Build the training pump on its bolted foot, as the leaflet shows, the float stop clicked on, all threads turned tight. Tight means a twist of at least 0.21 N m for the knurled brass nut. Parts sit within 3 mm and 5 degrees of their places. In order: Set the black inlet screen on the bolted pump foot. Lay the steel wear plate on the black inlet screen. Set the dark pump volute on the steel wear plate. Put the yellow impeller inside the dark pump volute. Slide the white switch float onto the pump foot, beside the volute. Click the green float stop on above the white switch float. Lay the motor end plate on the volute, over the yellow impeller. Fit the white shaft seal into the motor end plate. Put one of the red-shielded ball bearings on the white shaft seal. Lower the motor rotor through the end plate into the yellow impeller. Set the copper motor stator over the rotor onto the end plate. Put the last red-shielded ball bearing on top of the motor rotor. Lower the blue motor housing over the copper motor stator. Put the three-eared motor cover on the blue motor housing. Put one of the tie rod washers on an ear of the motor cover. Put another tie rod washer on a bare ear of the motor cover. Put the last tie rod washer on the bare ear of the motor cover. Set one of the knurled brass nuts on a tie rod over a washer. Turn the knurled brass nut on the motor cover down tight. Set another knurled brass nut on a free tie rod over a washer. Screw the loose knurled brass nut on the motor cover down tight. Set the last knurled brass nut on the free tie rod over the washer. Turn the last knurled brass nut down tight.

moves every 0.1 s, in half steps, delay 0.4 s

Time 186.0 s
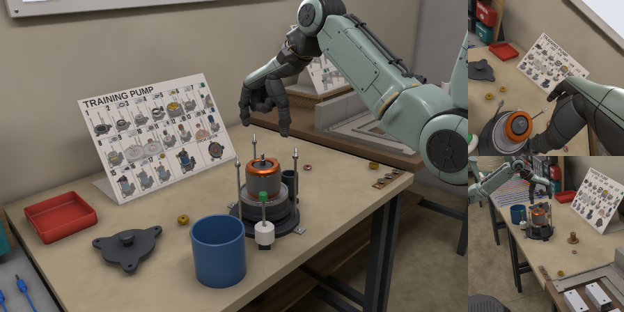C524 R513573457499600501428499570057t520505649i519610650m508552590r487548579e574552369

R531558553501504498500t501506488i502491484
R532560551t501506493i502492489
R533560549501504498500t501507496i502491494
R533558549t501504498i501497499
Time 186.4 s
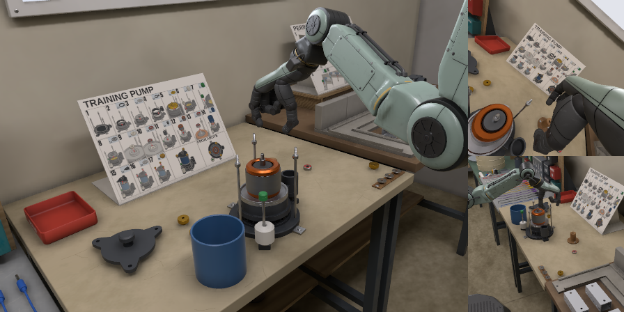C524 R520582471498600501429498571035t521519636i520595642m508552590r487548579e573551376

R536556549500502500500t500501499i500497500
R539552551498504499500i500498500
R541550555t500502500
R542544558501504498500t500501500
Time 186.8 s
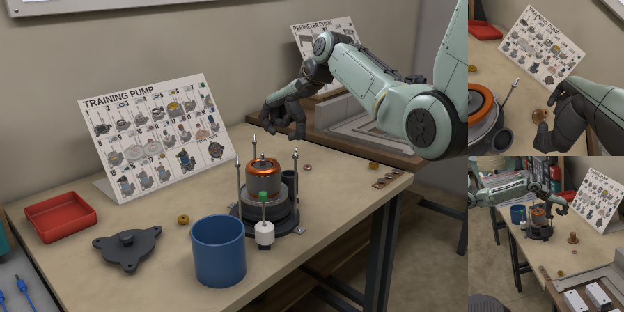C524 R527595483499600501431499572023t522527629i523585630m508552590r487548579e574550382

R544540558t501505499i501495498m500500497r500500498
R544538558t500502500i500499500m499500500r500500501
R543540559501502498500t500502500i500498500m499500500r499500500
R538542553t500500501i500503501m500500501r500500501
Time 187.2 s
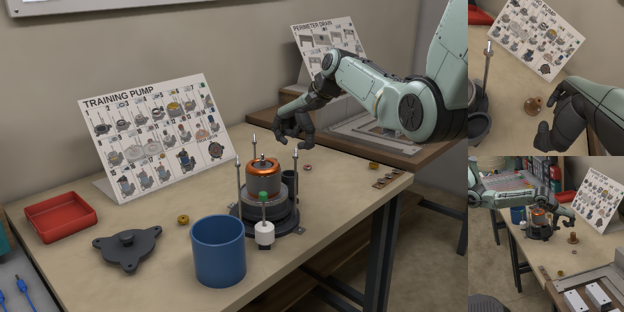C524 R536606495500600499433501574021t522528629i523583630m508552590r487548579e574547392

R529544539503502500500
R518540523503502500500t500499500
R506528509
R499516502
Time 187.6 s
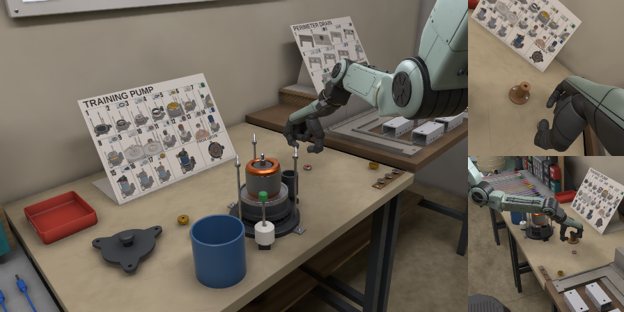C524 R545615507500600499433501575017t522530629i523581630m508552589r486548579e576541405

R498508499
R500506497
hold
R500502500
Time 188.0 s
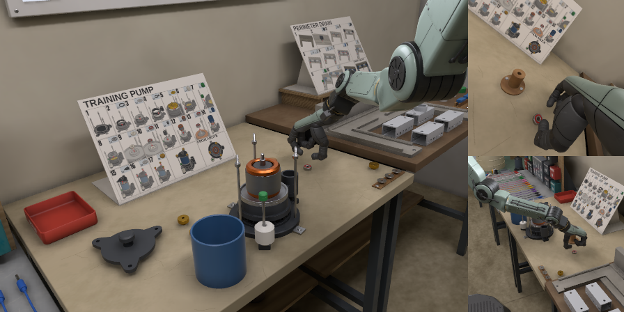C524 R547621511500600500434500575019t522530629i523583630m508552589r487548580e577538410

hold
hold
R500514500
R501526498
